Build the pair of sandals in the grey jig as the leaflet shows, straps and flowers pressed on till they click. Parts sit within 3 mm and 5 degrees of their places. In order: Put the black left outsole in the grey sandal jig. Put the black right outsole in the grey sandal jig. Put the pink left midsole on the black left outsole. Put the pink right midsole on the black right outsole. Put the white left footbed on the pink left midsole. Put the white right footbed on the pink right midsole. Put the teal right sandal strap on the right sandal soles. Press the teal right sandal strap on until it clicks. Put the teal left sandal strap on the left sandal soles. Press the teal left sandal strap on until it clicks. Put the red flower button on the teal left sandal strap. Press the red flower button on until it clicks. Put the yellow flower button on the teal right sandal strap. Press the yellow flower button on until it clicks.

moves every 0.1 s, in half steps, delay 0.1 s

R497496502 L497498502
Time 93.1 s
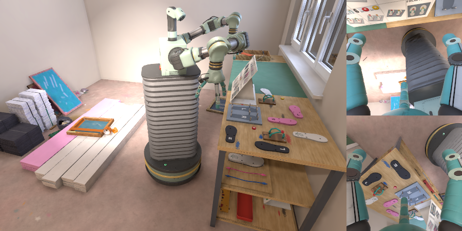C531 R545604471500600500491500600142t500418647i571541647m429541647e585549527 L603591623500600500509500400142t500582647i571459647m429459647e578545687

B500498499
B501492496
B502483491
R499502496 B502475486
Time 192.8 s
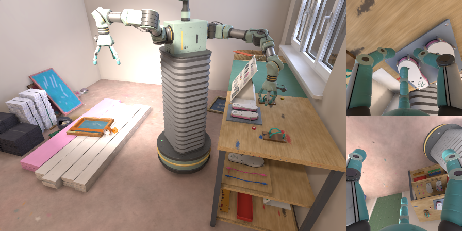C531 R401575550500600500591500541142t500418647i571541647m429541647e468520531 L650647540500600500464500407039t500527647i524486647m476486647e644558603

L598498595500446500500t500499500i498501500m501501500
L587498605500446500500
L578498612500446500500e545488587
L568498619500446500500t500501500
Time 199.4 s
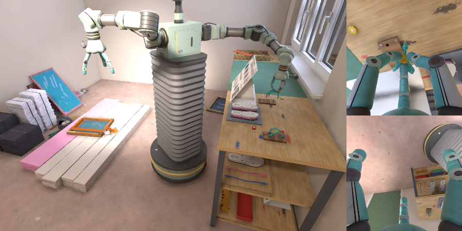C531 R401575504500600500585500553142t500418647i571541647m429541647e469520497 L679642570500600500491500400013t500514646i513493646m487492646e647554626

B543444542
B545442544
L498498500500502500500 B546441545
B546440545
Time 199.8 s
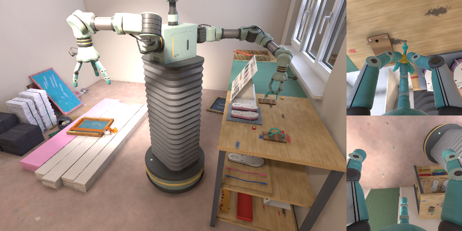C531 R406575464500600500577500563142t500418647i571541647m429541647e474520467 L673642564500600500503500400013t500514646i513493646m487492646e635554616

Li482512488m516511490 B546440545
B546440545
B546441545
B544443543
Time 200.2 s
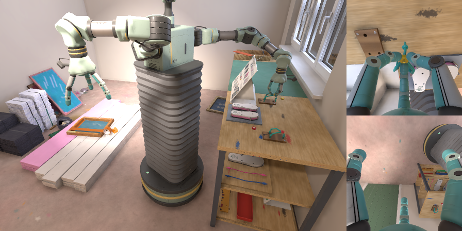C531 R416575423500600500569500573142t500418647i571541647m429541647e484520435 L668642557500600500515500401013t500514646i512493646m487492646e624554604

B542445542
B540448539
B538451537
B534455534
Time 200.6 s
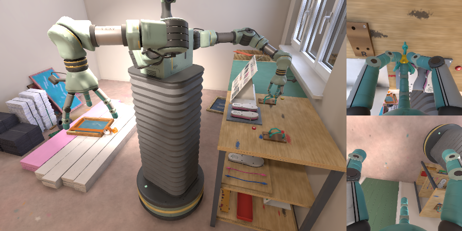C531 R431576387500600500560500580142t500418647i571541647m429541647e496520407 L665642550500600501527501404013t500514646i512493646m487492646e615554592

B530459531
B527464527
B523469523
B519474519
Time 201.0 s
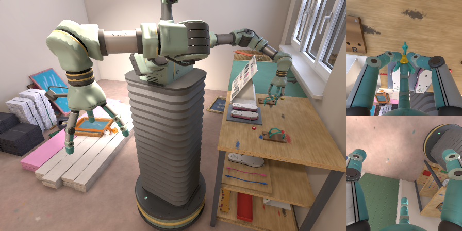C531 R444576363500600500552500585142t500418647i571541647m429541647e508520387 L663642544500600501535501406013t500514646i512493646m487492646e610554582

B514480515
B510486510
B505493505
hold
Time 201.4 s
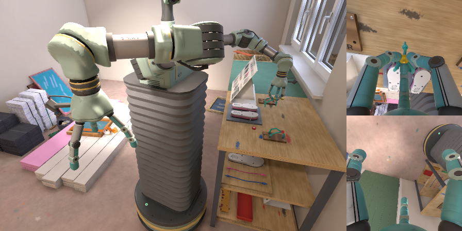C531 R450576351500600500549500587142t500418647i571541647m429541647e514520377 L662642542500600501539501408013t500514646i512493646m487492646e607554577

hold
L477498498
L454498486
L421498472
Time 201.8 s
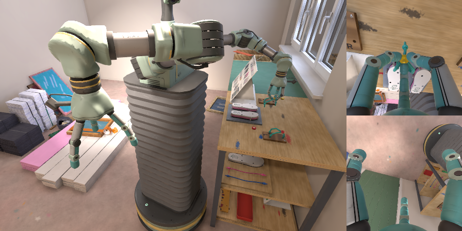C531 R450575353500600500549500587142t500418647i571541647m429541647e515520376 L661642542500600500539500408013t500514646i512493646m487492646e607553576

L392498464
L372496461
L362498459498498499500
L364498460
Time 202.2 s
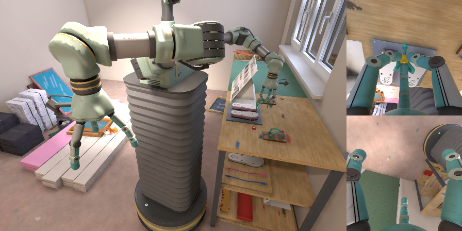C531 R450575352500600500549500587142t500418647i571541647m429541647e515520376 L644642536500600501539501408013t500514646i512493646m487492646e604551584

L373502463
L402510472
L435518481
L465516490
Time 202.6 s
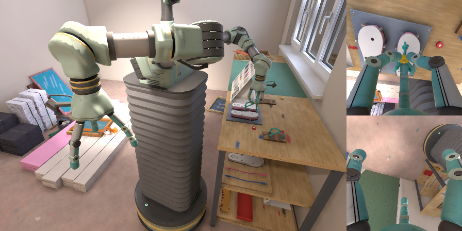C531 R450575352500600500549500587142t500418647i571541647m429541647e515520376 L625643531501600500540500408013t500514646i512493646m487492646e601551589

L484508497499500502500
hold
hold
hold
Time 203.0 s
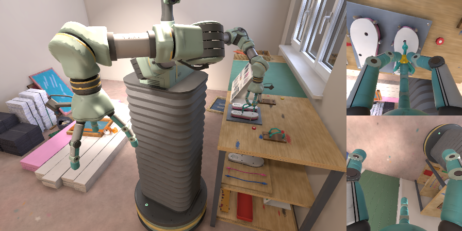C531 R450575352500600500549500587142t500418647i571541647m429541647e515520376 L622645530500600500540500408013t500514646i512493646m487492646e601552588

L500500500499500502500
L500502500501500504500
L500504500500500506500
L500506500502500507500t501485492i483514488m516510490
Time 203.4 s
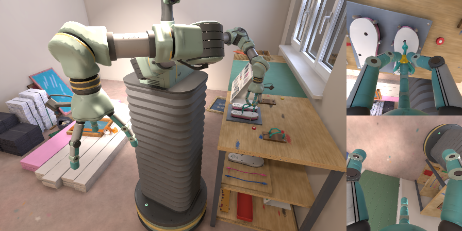C531 R450575352500600500549500587142t500418647i571541647m429541647e515520376 L622645530499600500540500408013t500514646i512493646m487492646e601552588

L500506500502500507500
L502508501502500507500
L500508500
L499510502
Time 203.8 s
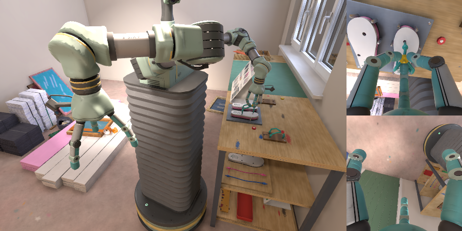C531 R450575352500600500549500587142t500418647i571541647m429541647e515520376 L622647529494600501540503408013t500514646i513493646m487492646e602553586

L497510501
L497510501
L500510500500500500500
L500510500
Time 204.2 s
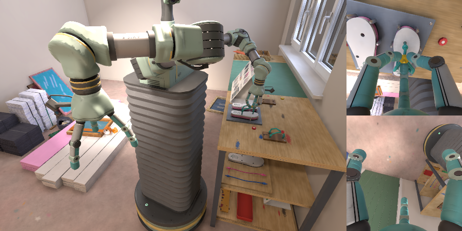C531 R450575352500600500549500587142t500418647i571541647m429541647e515520376 L622649530494600501540503408013t500514646i513493646m487492646e603554586

L500510500
L497510501
L497510501
L497510501t501485492i482512488
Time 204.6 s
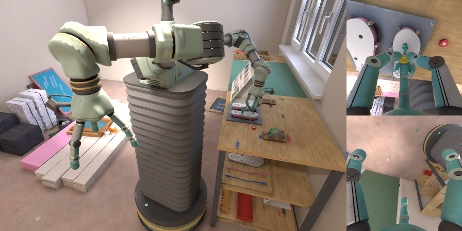C531 R450575352500600500549500587142t500418647i571541647m429541647e515520376 L622651529493600501540503408013t500514646i513493646m487492646e603555585

L497510501
L497510501
L499508502
hold
